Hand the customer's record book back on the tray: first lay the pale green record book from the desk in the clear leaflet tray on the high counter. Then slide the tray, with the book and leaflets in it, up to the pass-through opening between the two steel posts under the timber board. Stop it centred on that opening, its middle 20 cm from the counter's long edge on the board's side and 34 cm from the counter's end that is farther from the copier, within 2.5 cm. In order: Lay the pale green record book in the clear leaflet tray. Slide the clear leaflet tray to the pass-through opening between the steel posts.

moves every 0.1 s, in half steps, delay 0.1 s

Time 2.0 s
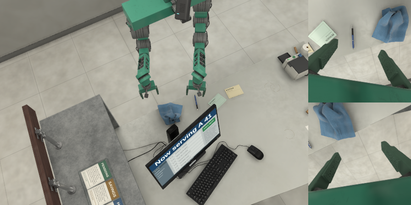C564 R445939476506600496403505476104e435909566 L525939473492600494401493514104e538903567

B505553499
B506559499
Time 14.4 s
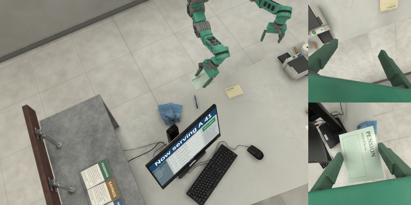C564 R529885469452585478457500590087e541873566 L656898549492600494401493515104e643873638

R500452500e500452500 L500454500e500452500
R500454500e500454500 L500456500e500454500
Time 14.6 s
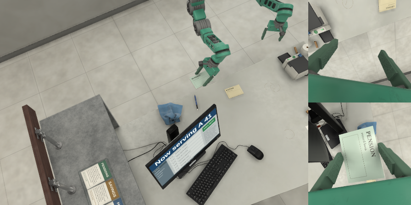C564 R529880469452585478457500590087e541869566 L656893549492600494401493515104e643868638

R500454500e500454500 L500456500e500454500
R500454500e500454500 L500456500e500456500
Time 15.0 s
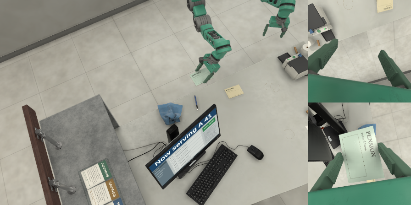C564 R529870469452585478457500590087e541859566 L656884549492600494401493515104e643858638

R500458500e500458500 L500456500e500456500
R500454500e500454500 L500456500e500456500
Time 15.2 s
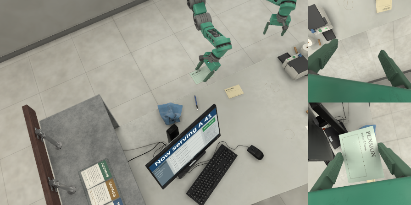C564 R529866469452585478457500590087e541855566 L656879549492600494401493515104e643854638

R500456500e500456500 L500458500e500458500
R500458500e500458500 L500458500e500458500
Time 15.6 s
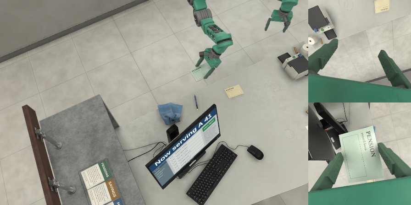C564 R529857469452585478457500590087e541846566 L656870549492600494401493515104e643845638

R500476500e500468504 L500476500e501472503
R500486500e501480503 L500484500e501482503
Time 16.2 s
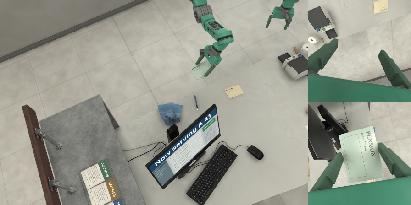C564 R529852469452585478457500590087e540839567 L656865549492600494401493515104e643839638

hold
hold
B501496500
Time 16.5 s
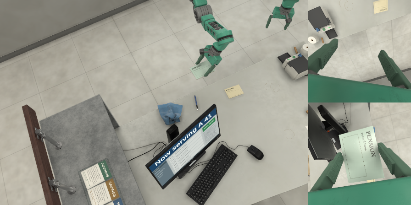C564 R529852469452585478457500590087e540839567 L656865549492600494401493515104e643839638

B503490500
B505483500
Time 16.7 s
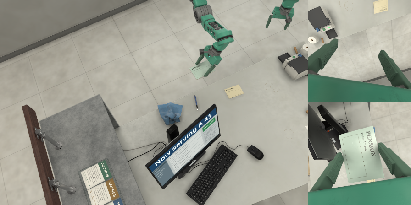C564 R529852469452585478457500590087e540839566 L656865549492600494401493515104e642839638

B507477500
B508471500
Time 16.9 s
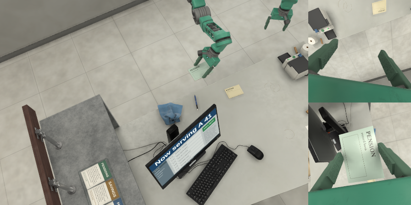C564 R525852466452585478457500590087e538839564 L653865546492600494401493515104e640839636

B510464501
B512458501
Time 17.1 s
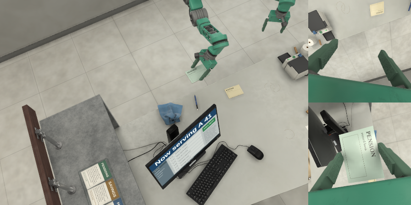C564 R520852462452585478457500590087e533839560 L648865542492600494401493515104e635839632

B513452501
B515448500
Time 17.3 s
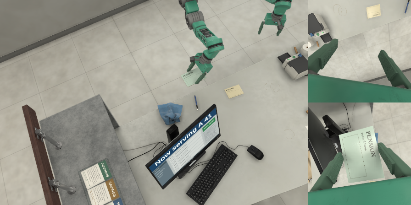C564 R513852456452585477457500590087e526839555 L640865536492600494401493515104e629839627

B516443500
B517440500
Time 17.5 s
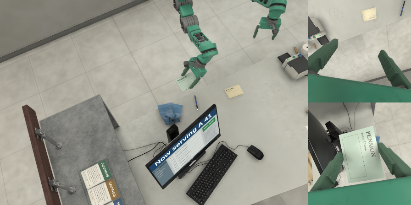C564 R504852448452585477457500590087e518839548 L631865529492600494401493515104e620839620

B518436501
B519433501
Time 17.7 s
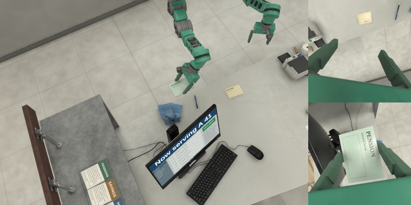C564 R494852440452585477457500590087e508839540 L621865521492600494401493515104e610839611

B520431501
B521428501
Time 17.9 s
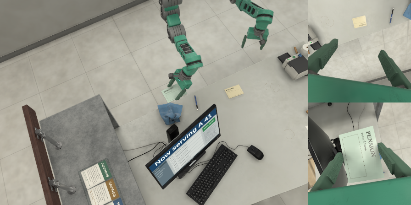C564 R483852431452585477457500590087e497839530 L610865511492600494401493515104e599839602

B521427501
B521427501
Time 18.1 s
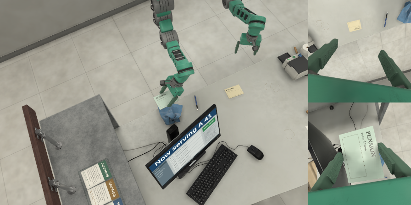C564 R471852420452585477457500590087e485839520 L598865501492600494401493515104e587839592

B520427501
B520427500
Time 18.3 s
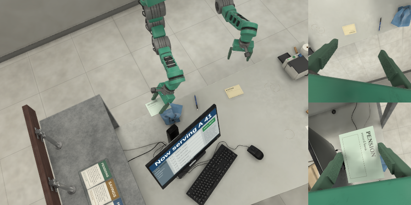C564 R459852410452585477456500590087e473839510 L586865491492600494401493515104e575839582

B520428500
B520431501
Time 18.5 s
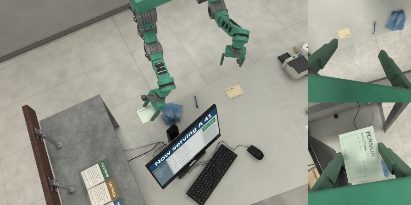C564 R447852400452585477456500590087e461839500 L574865481492600494401493515104e562839572

B520433501
B518436501
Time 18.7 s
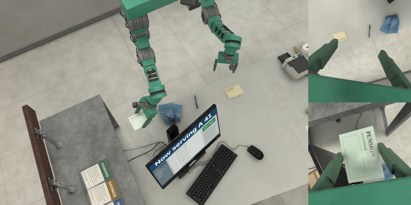C564 R436852390452585477456500590087e449839490 L562865472492600494401493515104e551839563

B517439500
B516444501
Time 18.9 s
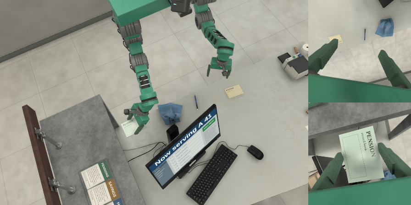C564 R425852381452585477456500590087e438839481 L552865463492600494401493514104e540839554

B515449501
B513454501
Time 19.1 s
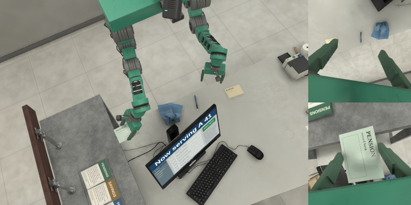C564 R416851374452585477456500590087e429839473 L543865455492600494401493514104e530839546

B511459500
B510465500
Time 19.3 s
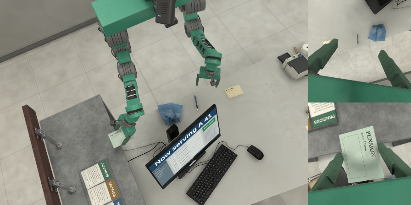C564 R409852367452585477456500590087e421839466 L535865449492600494401493514104e523839539

B508471500
B506477500
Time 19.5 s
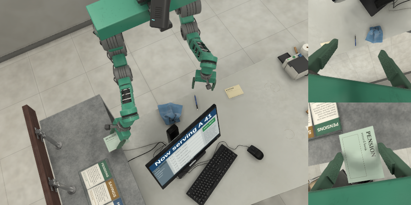C564 R403852363452585477456500590087e415839461 L530865444492600494401493514104e517839534

B504484500
B503491500
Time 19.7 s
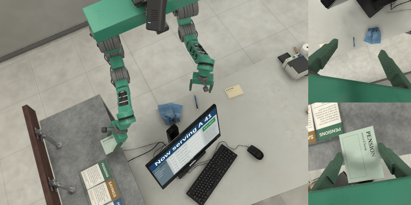C564 R400852360452585477456500590087e411839458 L526865441492600494401493514104e512839531

hold
hold
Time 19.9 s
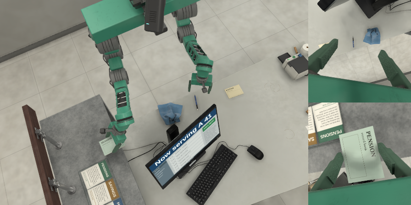C564 R399852359452585477456500590087e409839456 L525865440492600494401493514104e511839529

hold
hold
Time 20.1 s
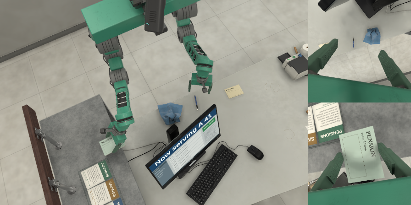C564 R399852359452585477456500590087e409839456 L525865441492600494401493514104e511839529

hold
R493498485
R485496465500498500500
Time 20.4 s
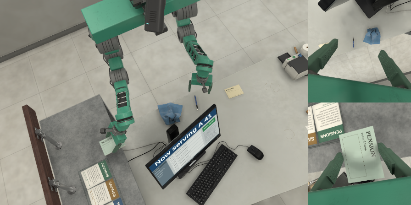C564 R399852359452585477456500590087e409839456 L525865441492600494401493514104e511839529

R474494439500496500500
R466492421
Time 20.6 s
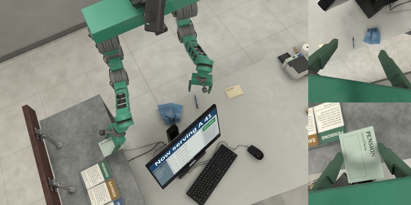C564 R398851356452585477456499590087e409838454 L525865441492600494401493514104e511839529

R457490405497494501500
R455488398
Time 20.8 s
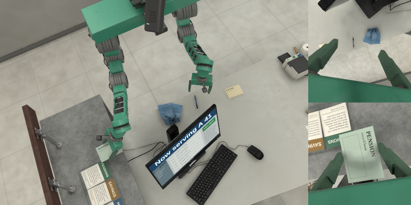C564 R394851348453585477455499589087e409837447 L525865441492600494401493514104e511839529

R454492395498494499500
R454498395
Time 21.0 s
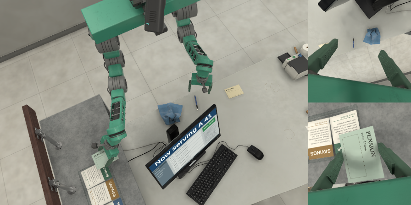C564 R389850338453585476453499588087e408834439 L525865441492600494401493514104e511839529

R458514407497502501500
R464530425497508501500
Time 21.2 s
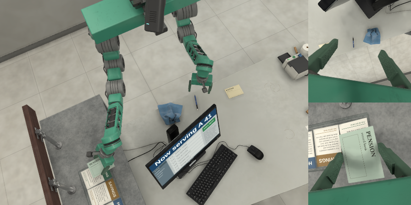C564 R385850327453585475452499588087e407829431 L525865440492600494401493514104e511839529

R478538451498510499500
R487532472498510499500
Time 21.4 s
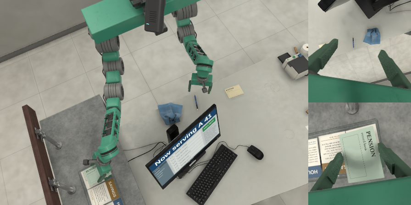C564 R381852319452585477454499589087e406826425 L525865440492600494401493514104e511839529

R495518490
R499508497
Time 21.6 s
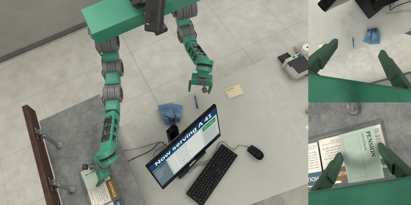C564 R379856316452585478458500591087e405824422 L525865440492600494401493514104e511839529

hold
hold
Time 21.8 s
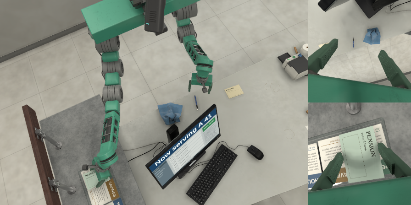C564 R379857315452585478458500591087e405824421 L525865441492600494401493514104e511839529

hold
R501504498
R499508497
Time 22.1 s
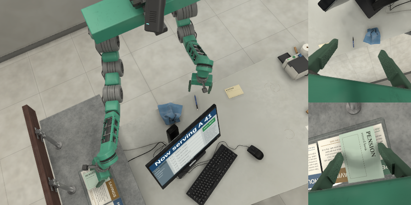C564 R379857315452585478458500591087e405824421 L525865441492600494401493514104e511839529

R499512497
R499510497
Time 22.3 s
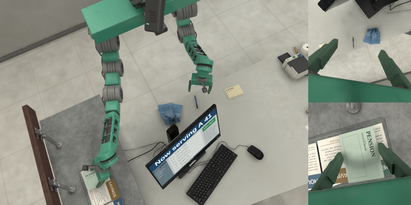C564 R379858315452585478458500591087e405824421 L525865440492600494401493514104e511839529

R501510498
R501510498
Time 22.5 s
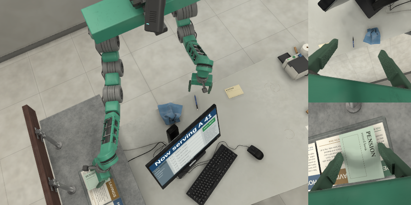C564 R379859315452585478458500591087e405825421 L525865441492600494401493514104e511839529

R501510498
R499510497
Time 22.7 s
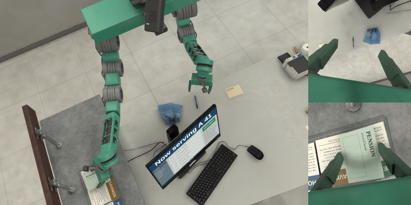C564 R379860315452585478458500591087e405825421 L525865441492600494401493514104e511839529

R498510499
R500510500
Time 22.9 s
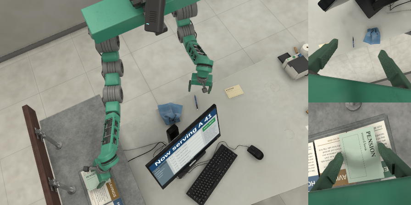C564 R379861314452585478458500591087e405825421 L525865441492600494401493514104e511839529

R500510500
R500510500
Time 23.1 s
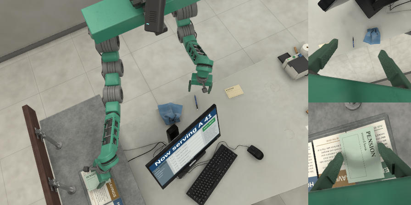C564 R379862314451585478458500591087e405826421 L525865441492600494401493514104e511839529

R500510500
R500510500
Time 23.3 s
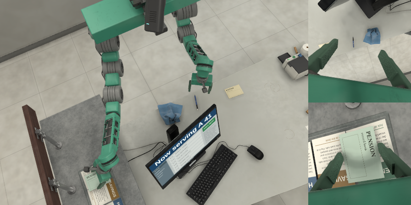C564 R379863314452585478458500591087e405826421 L525865440492600494401493514104e511839529

R500510500
R500512500
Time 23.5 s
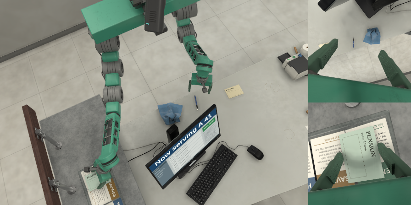C564 R379864314452585478458500591087e405827421 L525865441492600494401493514104e511839529

R500500500
R501500503
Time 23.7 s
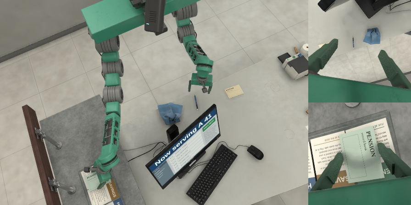C564 R379864314452585478458500591087e405827421 L525865440492600494401493514104e511839529

hold
R500500500
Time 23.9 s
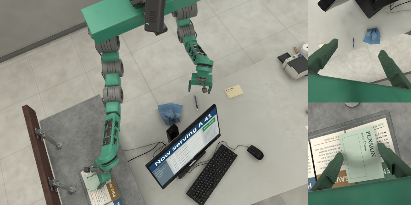C564 R379864314452585478458500591087e405827421 L525865441492600494401493514104e511839529

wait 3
R499498502500500500510
R500498500500500500508
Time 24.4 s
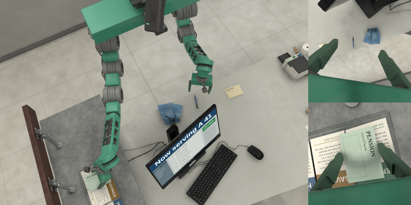C564 R379864314452585478458500591087e405827421 L525865441492600494401493514104e511839529

R500498500
hold
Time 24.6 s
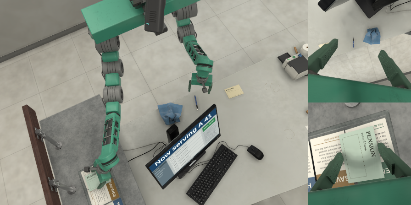C564 R379864314452585478458500591087e405827422 L525865441492600494401493514104e511839529

hold
hold
hold
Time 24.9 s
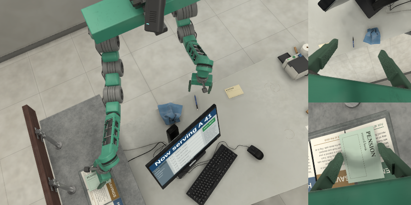C564 R379864314452585478458500591087e405827422 L525865441492600494401493514104e511839529

hold
hold
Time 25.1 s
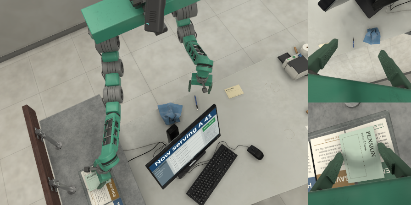C564 R379864314452585478458500591090e405827422 L525865441492600494401493514104e511839529

hold
R500498500
R500486500
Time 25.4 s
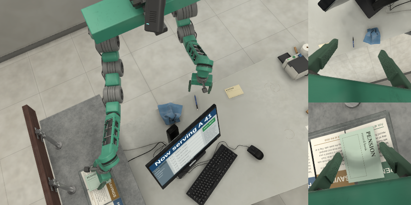C564 R379864314452585478458500591095e405827422 L525865441492600494401493514104e511839529

R499472502499500502460
R493468514499502502460
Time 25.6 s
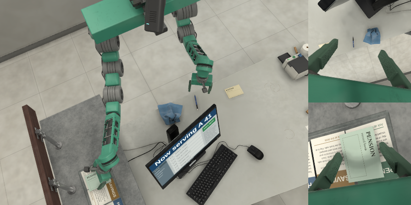C564 R379863314452585478458500591095e405826421 L525865441492600494401493514104e511839529

R485476529499502502460
R478490543499500502500
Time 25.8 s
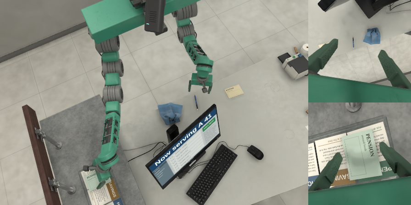C564 R378859315451584478459500591095e405826422 L525865440492600494401493514104e511839529

R474498548499500504460
R473506550499502504460
